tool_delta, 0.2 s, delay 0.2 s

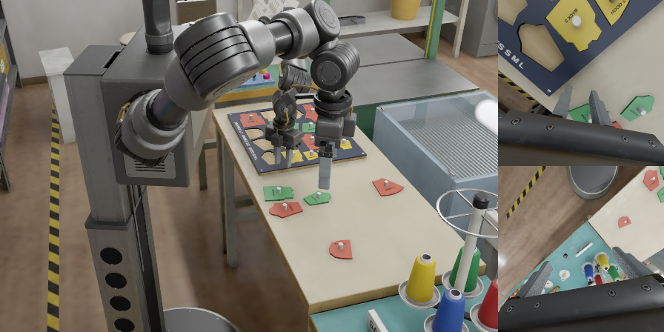R 145 599 940, 0 100 0, 23 0 97, 110. L 95 974 1556, 0 100 0, 79 0 -62, 32. Base. Camera 1033, -1 54 84, 100 1 0

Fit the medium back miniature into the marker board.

R500500500500500500500 L427540506500500474500 B500500500
